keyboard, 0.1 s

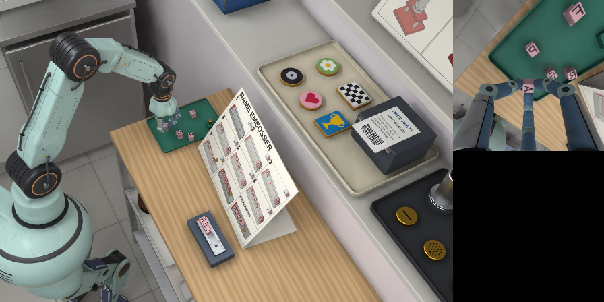R -147 1479 1179, 0 100 0, 75 0 -66, 18, tips 0 -19 147, 15 9 146, -13 7 145. Base. Camera 1544, 4 81 59, 100 -5 0

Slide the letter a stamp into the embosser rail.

> d6 r4 s13 q1 x15
